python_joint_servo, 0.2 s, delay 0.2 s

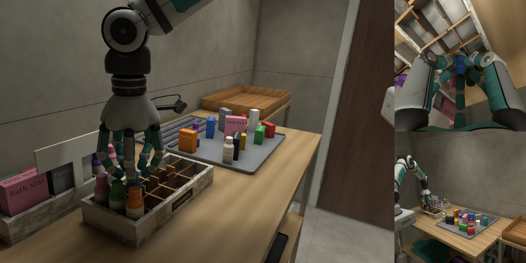R joints -26 52 72 0 56 -56, 651 294 106, -1 -1 -100, 13 99 -1, 34, tips 0 -26 146, 24 -7 147, 14 20 147, -15 20 146, -24 -8 147. Torso joints 721. Base. Camera 377 707 354, 32 -89 -32, -94 -35 5
arm.servo_j([-0.460, 0.910, 1.254, -0.001, 0.983, -0.983])
arm.gripper.move(0.034)
arm.move_thumb(0.000, -0.026, 0.146)
arm.move_index(0.024, -0.007, 0.147)
arm.move_middle(0.014, 0.020, 0.147)
arm.move_ring(-0.015, 0.020, 0.146)
arm.move_little(-0.024, -0.008, 0.147)
torso.move(0.721)
base.move(0.000, 0.000, 0.000)

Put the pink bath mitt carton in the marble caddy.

arm.servo_j([-0.406, 0.796, 1.375, -0.002, 0.976, -1.055])
arm.gripper.move(0.042)
arm.move_thumb(0.000, -0.029, 0.146)
arm.move_index(0.027, -0.009, 0.147)
arm.move_middle(0.017, 0.023, 0.147)
arm.move_ring(-0.017, 0.023, 0.147)
arm.move_little(-0.027, -0.009, 0.147)
